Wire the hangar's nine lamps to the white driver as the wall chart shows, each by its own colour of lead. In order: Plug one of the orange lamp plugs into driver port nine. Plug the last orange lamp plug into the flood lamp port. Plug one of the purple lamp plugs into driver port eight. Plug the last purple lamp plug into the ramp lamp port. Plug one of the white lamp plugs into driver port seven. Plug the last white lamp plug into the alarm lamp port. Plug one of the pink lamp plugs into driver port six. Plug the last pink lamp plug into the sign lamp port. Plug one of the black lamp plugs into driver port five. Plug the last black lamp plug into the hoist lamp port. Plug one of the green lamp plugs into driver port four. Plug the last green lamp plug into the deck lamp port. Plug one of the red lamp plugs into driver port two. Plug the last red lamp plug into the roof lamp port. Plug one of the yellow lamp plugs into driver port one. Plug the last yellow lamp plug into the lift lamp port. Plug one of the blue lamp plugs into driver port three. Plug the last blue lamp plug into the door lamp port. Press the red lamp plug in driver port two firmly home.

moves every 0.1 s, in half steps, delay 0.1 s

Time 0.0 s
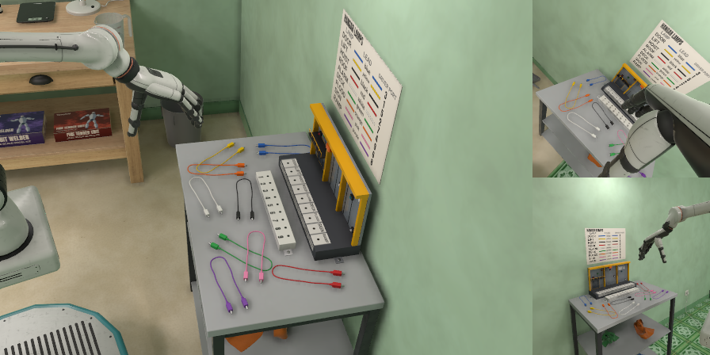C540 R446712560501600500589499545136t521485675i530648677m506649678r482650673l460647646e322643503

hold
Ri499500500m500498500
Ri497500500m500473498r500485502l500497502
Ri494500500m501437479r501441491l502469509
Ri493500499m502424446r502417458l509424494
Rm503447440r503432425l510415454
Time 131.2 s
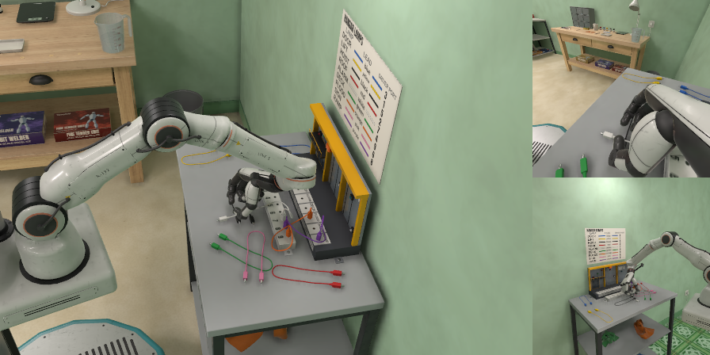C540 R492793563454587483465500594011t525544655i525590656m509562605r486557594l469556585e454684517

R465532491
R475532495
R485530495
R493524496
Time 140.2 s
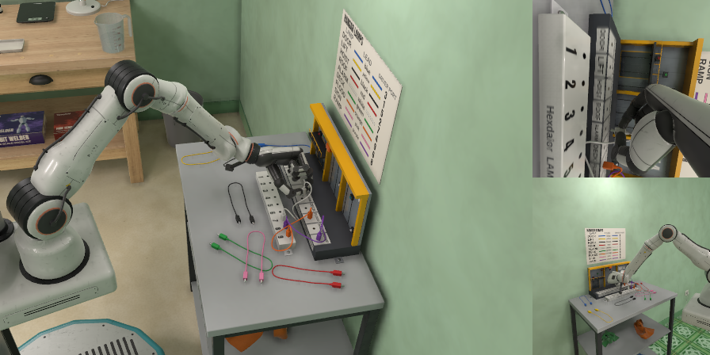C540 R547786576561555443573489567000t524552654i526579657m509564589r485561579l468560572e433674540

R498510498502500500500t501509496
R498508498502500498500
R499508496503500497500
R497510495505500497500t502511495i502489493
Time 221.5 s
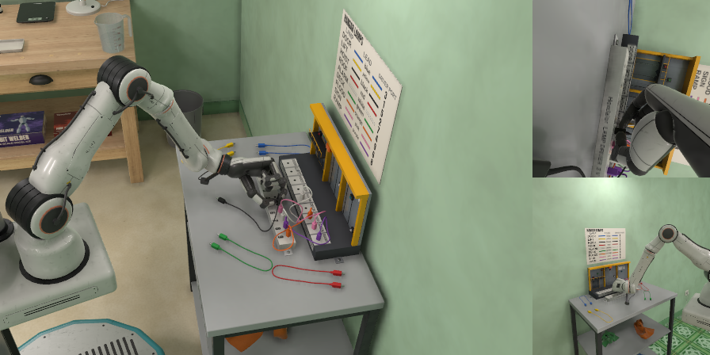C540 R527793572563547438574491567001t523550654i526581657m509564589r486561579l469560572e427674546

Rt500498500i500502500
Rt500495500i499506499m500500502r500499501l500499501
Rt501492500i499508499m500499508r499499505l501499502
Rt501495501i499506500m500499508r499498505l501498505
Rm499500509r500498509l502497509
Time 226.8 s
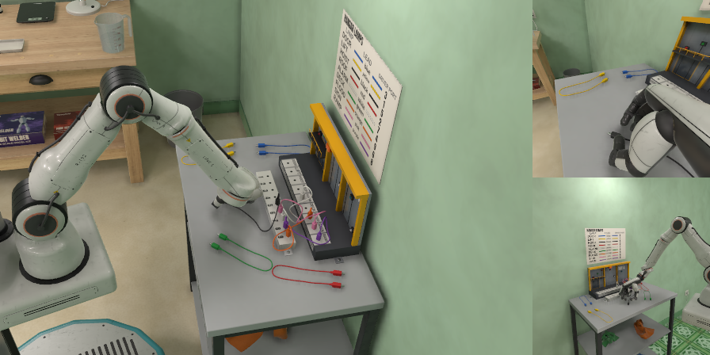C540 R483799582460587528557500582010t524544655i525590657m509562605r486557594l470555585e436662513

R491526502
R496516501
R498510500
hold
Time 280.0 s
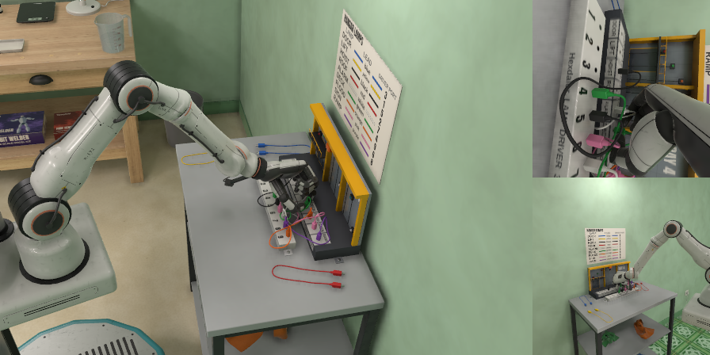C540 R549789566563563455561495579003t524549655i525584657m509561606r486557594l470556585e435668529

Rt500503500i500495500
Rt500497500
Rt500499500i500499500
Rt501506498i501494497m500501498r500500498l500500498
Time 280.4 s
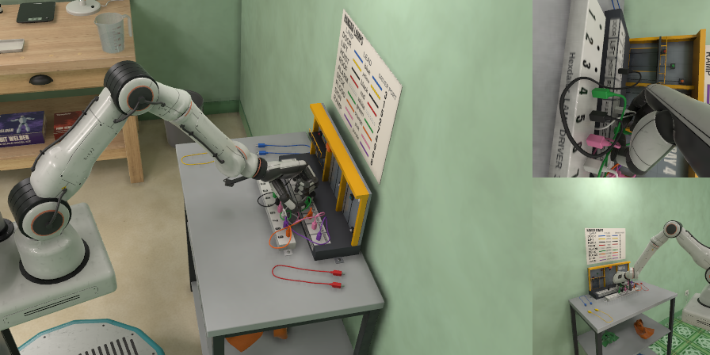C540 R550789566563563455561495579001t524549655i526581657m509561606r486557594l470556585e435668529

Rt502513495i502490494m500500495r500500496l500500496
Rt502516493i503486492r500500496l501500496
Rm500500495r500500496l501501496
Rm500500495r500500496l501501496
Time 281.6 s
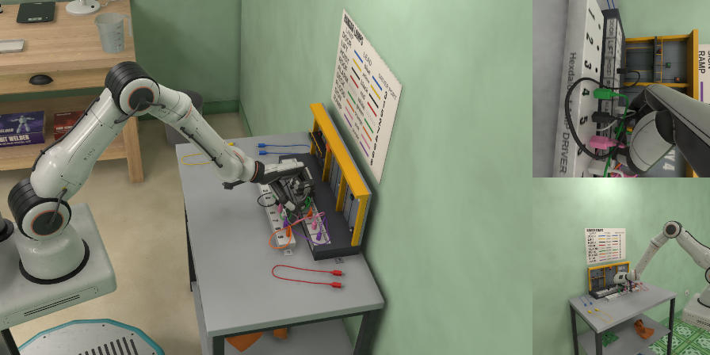C540 R550790566567562458561487578000t523553654i526580657m509562590r486559581l469559573e436669529

R497512495502500500500m500502499r500502499
R497512493502500498500
R497514493502500498500
hold
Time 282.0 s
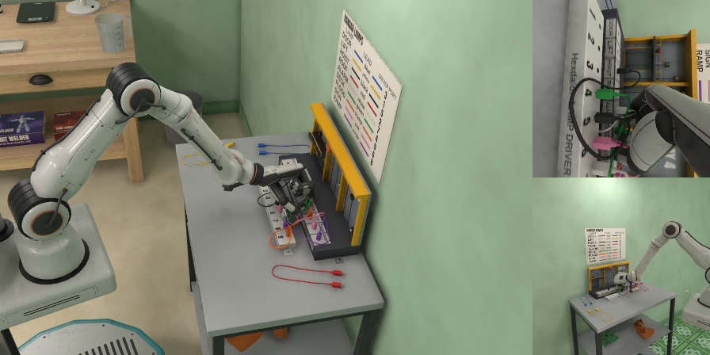C540 R550790566567562459561485578000t523553653i526580657m509564589r486560580l469559573e436669530

hold
R497510493
R497506495497500503500
R499502496493500505500
R498498498491500506500
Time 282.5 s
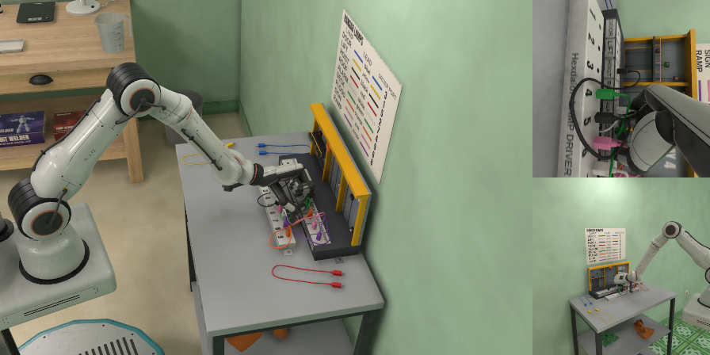C540 R549790566567562459561487578000t523553653i526580657m509564589r486560580l469559573e436669529

R498496498493500505500
R498498498497500503500
hold
hold
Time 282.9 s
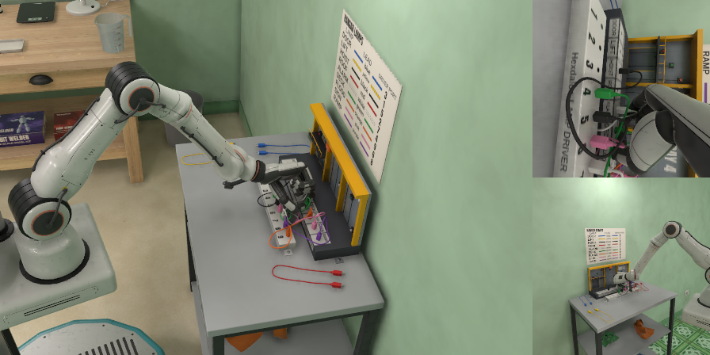C540 R550790566565562456561492579000t524553654i526580657m509564589r486560580l469559573e435668529

Rr499501499
Rt502509496i502491495m500499503r500500502l501499502
Rt501499499i500501498m500499508r500499505l501499505
Rt501492501i499509500m499498514r500499509l502496508
Rt501491501i499509500r500498506l501497509
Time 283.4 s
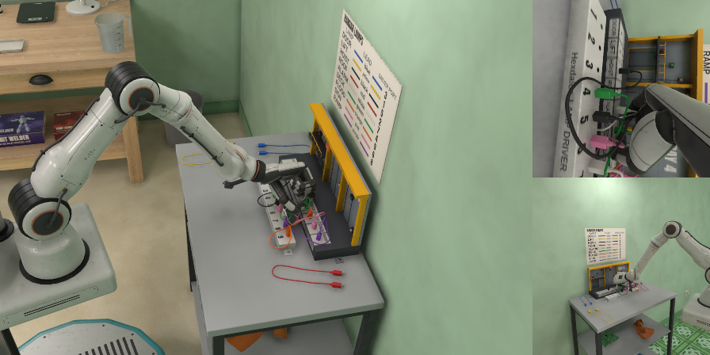C540 R549790566565562456561492579001t524550654i526583656m509562598r486559585l470557578e435668529

Rt500492501i499508501m500500507r500499503
Ri500502500m500500503r500500503
Rm500500502r500500503l500500502
Ri500499500r500500503
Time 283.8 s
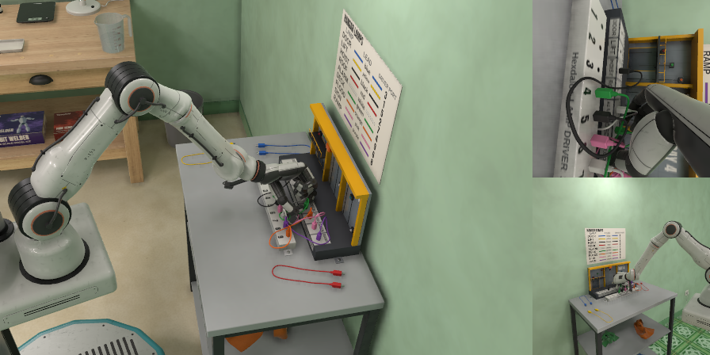C540 R549790566565562456561492579011t524543654i525590656m509561605r486558591l470555584e435668529

Rr500499502
R498494498r500499502
R498474500
R493450503t500501501
R483438511t500501500
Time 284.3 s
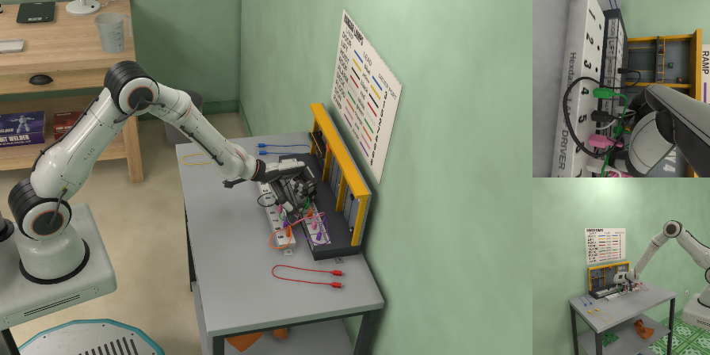C540 R549787566565562456561492579012t524542655i525590657m509561605r486557593l470555585e433665528

R470438518
R455454529
R444476533
R445486535
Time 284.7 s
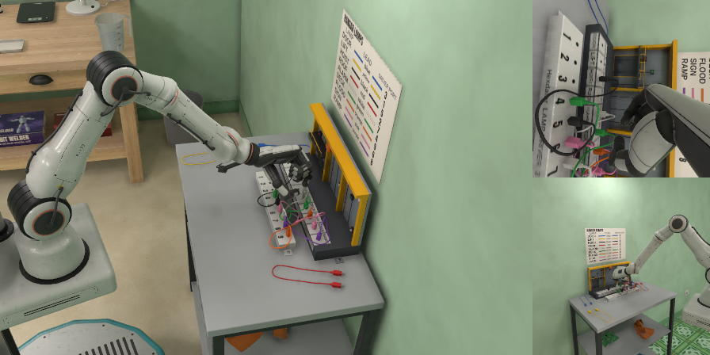C540 R543776570565563457561491579011t524543655i525590657m509561605r486557593l470555585e426660527

R455490529
R474494517
hold
R498498498
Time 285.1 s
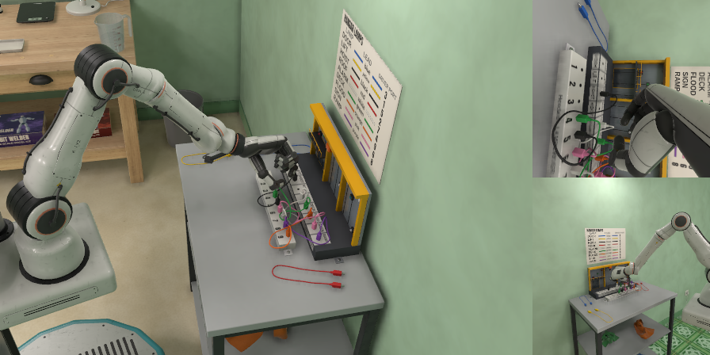C540 R534774576565562456561492579011t524543655i525590657m509561605r486557593l470555585e421658529

hold
hold
hold
R486500489506506501500
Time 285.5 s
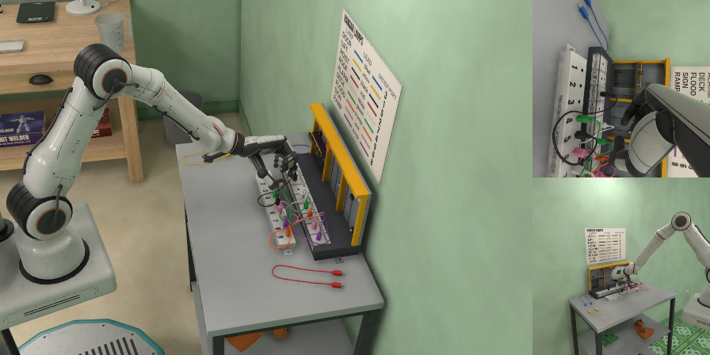C540 R534774576565562456561492579011t524543655i525590657m509561605r486557593l470555585e421658529

R472502480514514503500
R461502473519520506500
R456504468521522507500
R454506466521524507500
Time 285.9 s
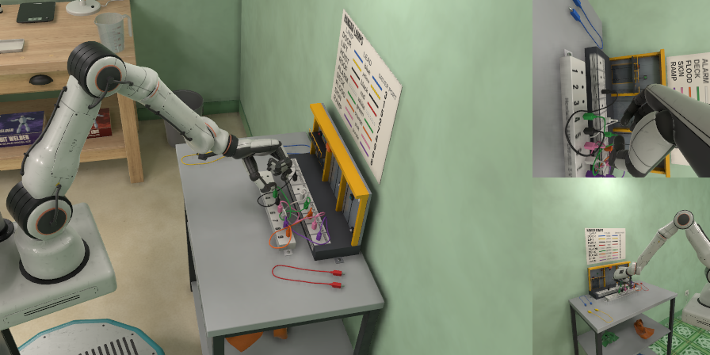C540 R526775571557571457571484568011t524543655i525590657m509561605r486557593l470555585e417655526

R450506465521528508500
R446506464521528508500
R448504464521528507500
R451506463520528504500
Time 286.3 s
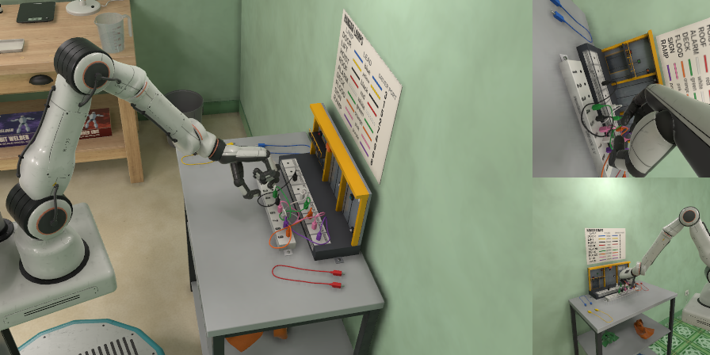C540 R514778564544581461584478549011t524543655i525590657m509561605r486557593l470555585e411651523

R453506461520530504500
R460506459520530504500
R468506458518530504500
R481506457516532503500
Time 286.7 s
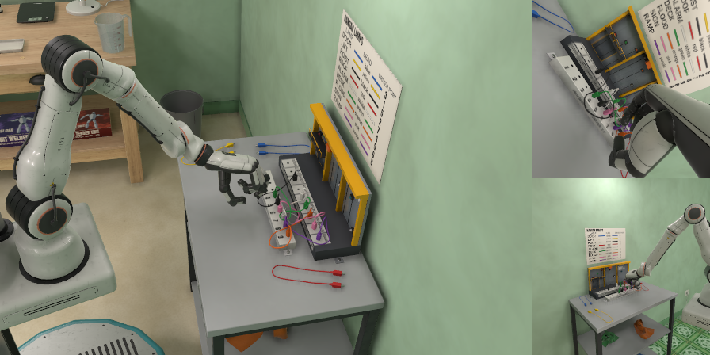C540 R505779557536587465592474529011t524543655i525590657m509561605r486557593l470555585e408649521

R489506455516532501500
R497504454516532501500
R504504454514532501500
R508504453515534499500
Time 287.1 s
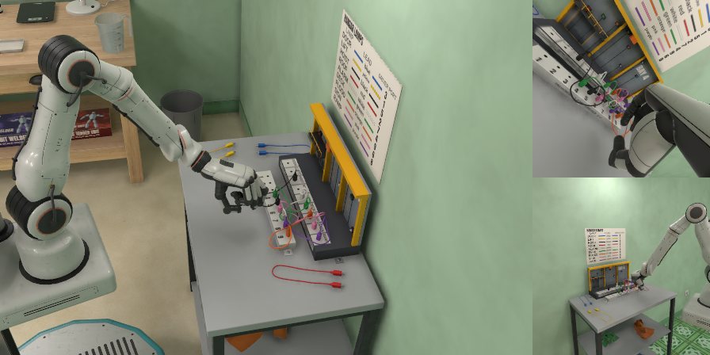C540 R503781546526592470596473499011t524543655i525590657m509561605r486557593l470555585e407648518

R508506455513534497500
R508504455513534497500
R510504453513532497500
R510504453513532497500
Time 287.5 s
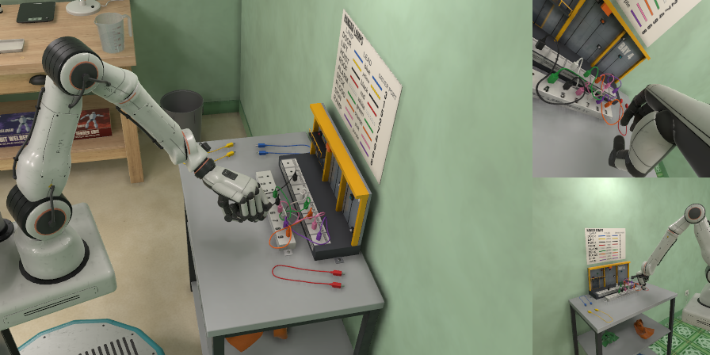C540 R504783537521595475592472472011t524543655i525590657m509561605r486557593l470555585e409648517

R510504453511532496500
R511504449511534494500
R510506443511534494500
R511506439509534496500
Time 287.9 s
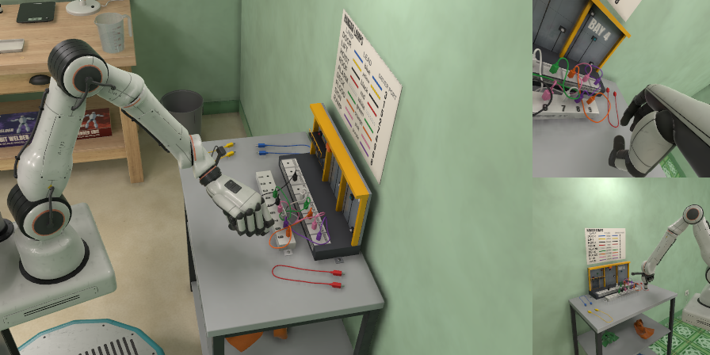C540 R506784526519596480581473447011t524543655i525590657m509561605r486557593l470555585e412649516

R513506437509534496500
R513506439509534494500
R515506440508534493500
R520506443508534491500
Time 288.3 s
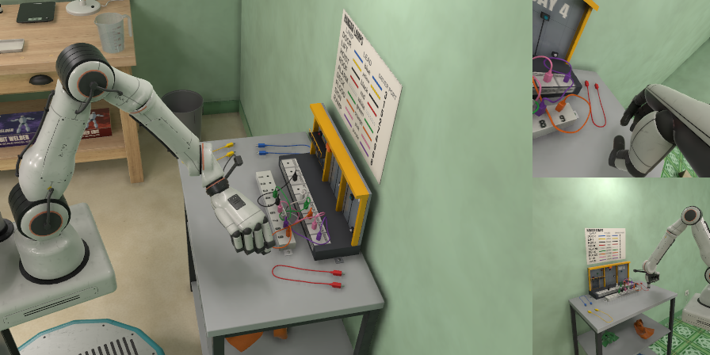C540 R509786513518597483563476426011t524543655i525590657m509561605r486557593l470555585e417650514

R525508450508534491500
R535508460508532490500
R545508471509532488500
R555506481511530486500
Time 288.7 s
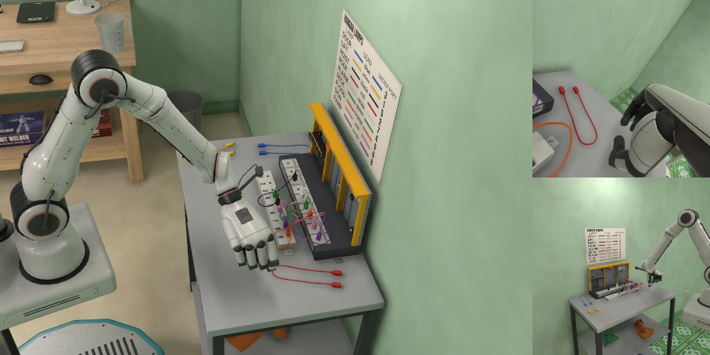C540 R517788504521597486541478411011t524543655i525590657m509561605r486557593l470555585e425654513

R561506491512528484500
R567506494512528484500
R568508496512528482500
R570508497512528482500
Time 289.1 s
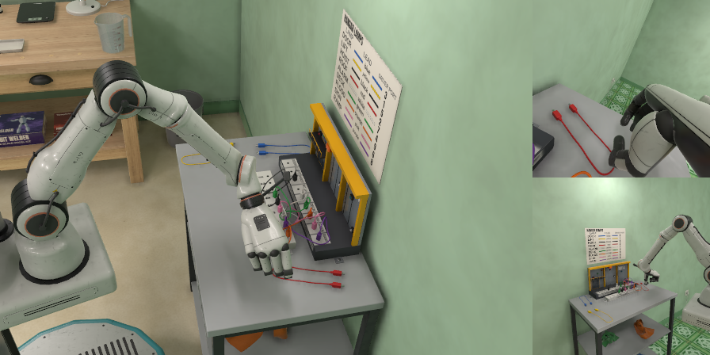C540 R533790502530595490517484403011t524543655i525590657m509561605r486557593l470555585e435662515

R566508496512526482500
R566506496512526480500
R562506497512524482500
R556504498512522484500
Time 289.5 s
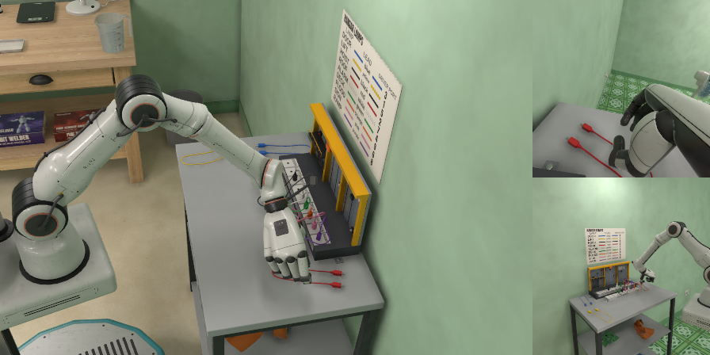C540 R548792502540591491496492400011t524543655i525590657m509561605r486557593l470555585e444671515

R547504498511518486500
R537502498509514488500
R529502498506510489500
R515500499504506493500
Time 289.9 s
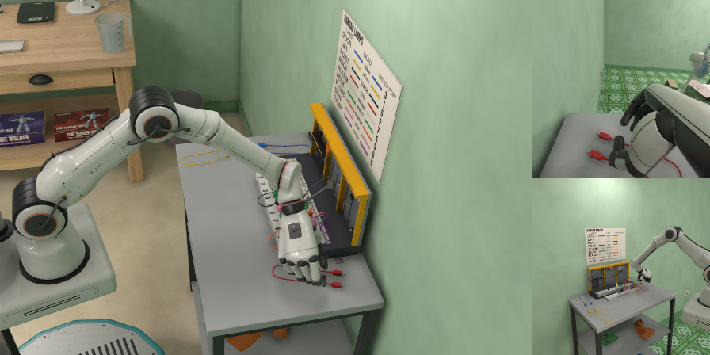C540 R557792501546588492484499401011t524543655i525590657m509561605r486557593l470555585e448676515

hold
R498498500
hold
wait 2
R496498501
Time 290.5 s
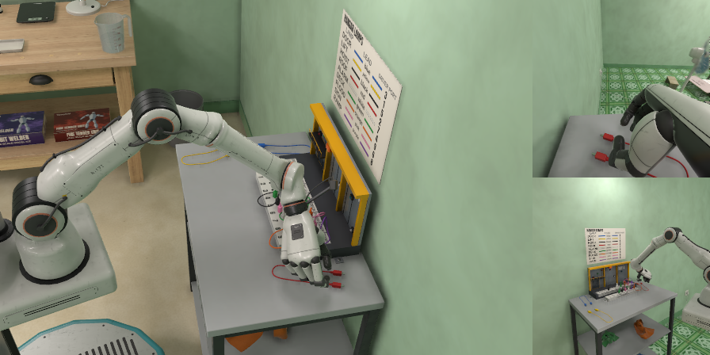C540 R558793501548587492482500402011t524543655i525590657m509561605r486557593l470555585e450677515

hold
hold
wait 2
R500502498
R515510495500498500500
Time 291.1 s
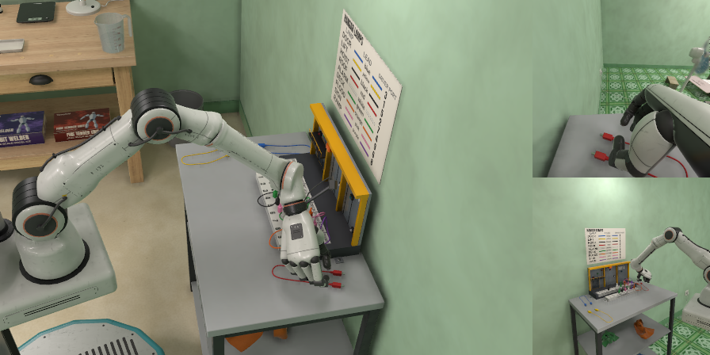C540 R558793501548587492482500402011t524543655i525590657m509561605r486557593l470555585e450677516

R529520490
R531528488500498500500
R525530489500498500500
R516526493
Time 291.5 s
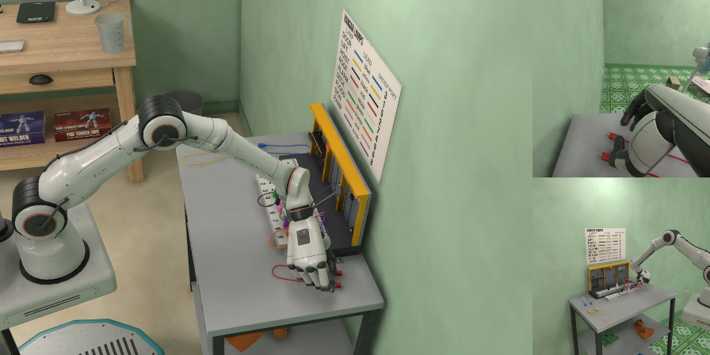C540 R563797500548587492483500401011t524543655i525590657m509561605r486557593l470555585e453682515

R507520495500498498500
R500510492
R495502485
R494500480
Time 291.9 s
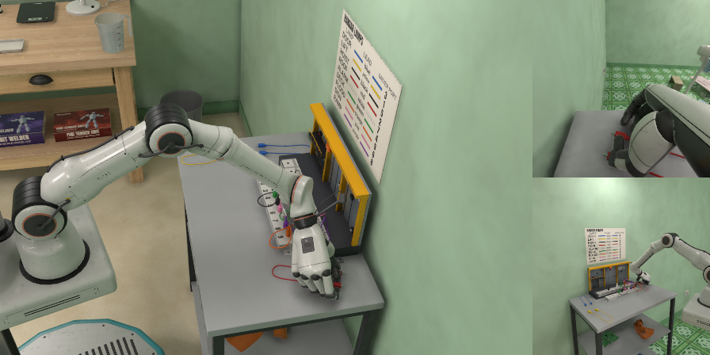C540 R565802498548587493485500401011t525544654i525590657m509561605r486557593l470555585e456685514

R494498478t500501500
R492498478
R494500480
R494502489
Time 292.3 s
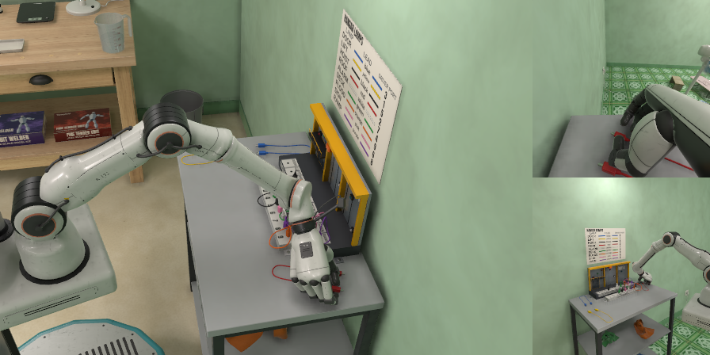C540 R564802493548587493485501401010t525544655i525590657m509561605r486557593l470555585e455684512

R495508497
R496508501
R496506501
hold
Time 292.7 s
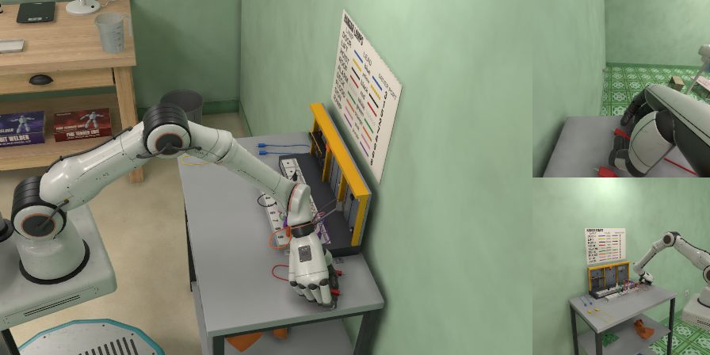C540 R564803493548587493485500401010t525544655i525590656m509561605r486557593l470555585e455684512

hold
Rt499500500
hold
R498502502500504500500t500502500i500498500
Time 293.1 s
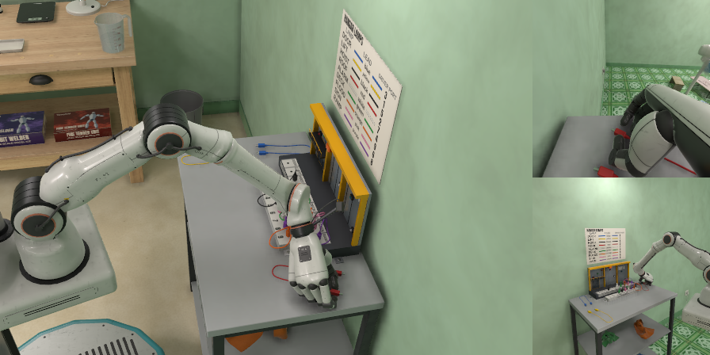C540 R564803493548587493485500401009t525544654i525590656m509561605r486557593l470555585e455684512

R495502503500516500500t500504500i500495500
R495502505500528500500
R497502503500524500500t499503500i500496500
R500502502500514500500t499502500i500496500
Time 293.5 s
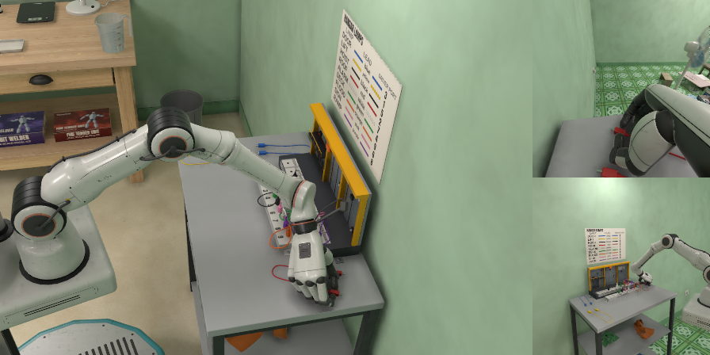C540 R563804493547587486472500404004t525548654i525585656m509561605r486557593l470555585e457688514

Rt500502501i501496501
R498502498t500502501i500496501
Rt500503500i500495500
Rt500499500i500499500
Rt500504498i501495497m500500498r500500499l500501498
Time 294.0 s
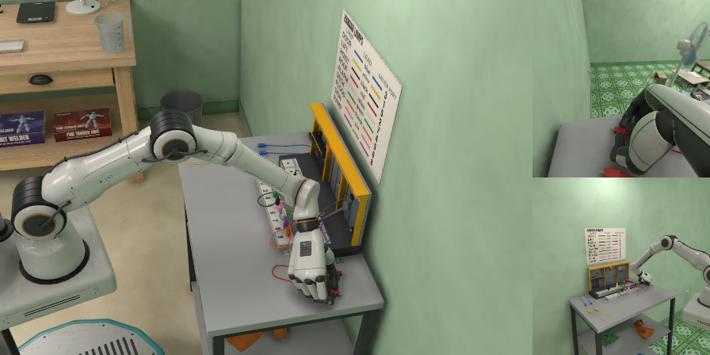C540 R563803493547587485468500405000t525550655i526581657m509561605r486557593l470555585e458690515

Rt501510495i502490494m500500495r500500496l501500496
Rt501514494i502487493l501501496
Rm500500495r500500496l501501496
R498496498i502487494m500500495r500500496l501501496
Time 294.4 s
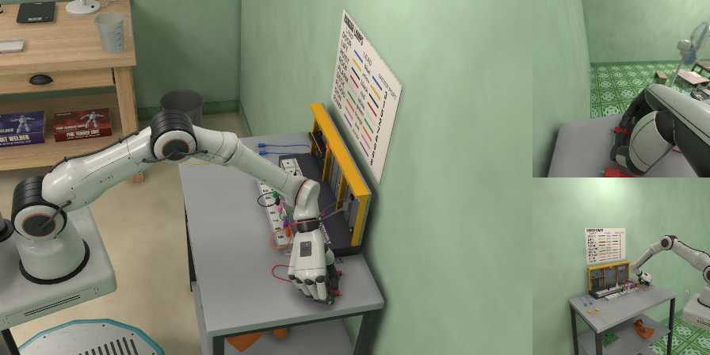C540 R563804493547587485468500405000t525551653i526579656m509561601r486557590l470556581e458690515

R498472500500500498500t501514494r500500496
R499444504501498496500t501512495i502489494m500500496r500501496l500501497
R503420515496488499500t501510496i502490495m500500496r499501496l500501497
R507410526493480505500t501508496i502492495m500500496r499501496l500501497
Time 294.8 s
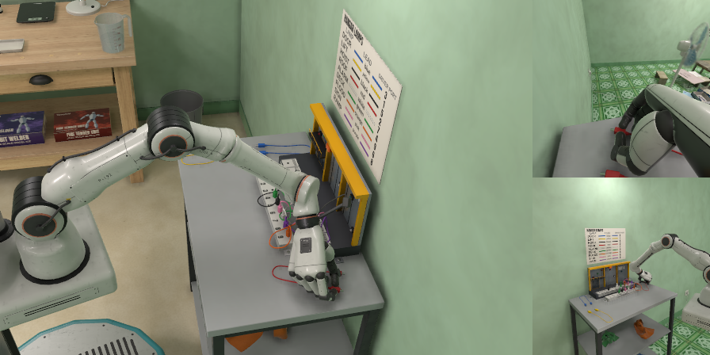C540 R563798494548586485469501405000t524552654i526579656m509562596r486557585l470557577e456686514

R508404530490474508500t501510496i502490495m500501496r499501496l500501497
R506398530488472510500t502511495i502489494m500501497
R504394519486472509500t502513494i502488493m500502498r500502498l500501498
R502392511484474509500i503487493m500502498r500502499
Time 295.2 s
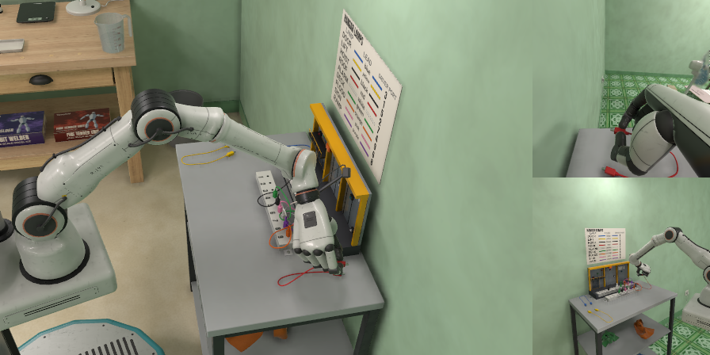C540 R565775500545588488490492401000t524552654i526579656m509563590r486558580l469559573e446673514

R501392504484476509500m500501499r500502499
R500396500484478507500
R500390498484478507500
R498390500484478507500
